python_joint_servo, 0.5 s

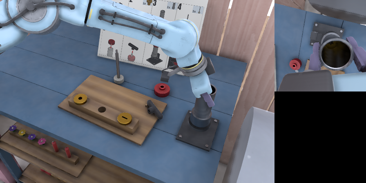R joints 0 67 -36 52 23 47 -12, 813 -206 979, 43 -24 -87, -49 -87 0, 48. Torso joints 583. Camera 385 -581 1483, 34 63 -69, 87 -48 -1
arm.servo_j([-0.002, 1.162, -0.631, 0.913, 0.402, 0.819, -0.216])
arm.gripper.move(0.048)
torso.move(0.583)

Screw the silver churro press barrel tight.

arm.servo_j([-0.017, 1.354, -0.946, 0.549, 0.249, 1.214, 0.357])
arm.gripper.move(0.038)
